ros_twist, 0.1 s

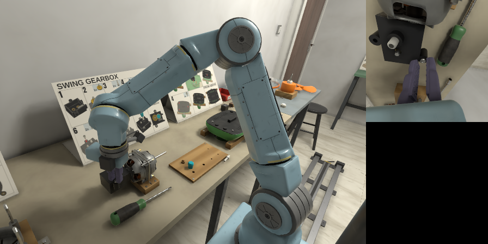R 418 243 94, 0 0 -100, -91 -41 0, 13. Base. Camera 16 458 509, 57 -67 -47, -73 -68 7

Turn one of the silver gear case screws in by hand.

twist: {linear: {x: 0.008, y: -0.004, z: -0.004}, angular: {x: -0.02, y: -0.01, z: 2.02}}
gripper: {position: 0.013}
cmd_vel: {linear: {x: 0.000, y: 0.000}, angular: {z: 0.00}}
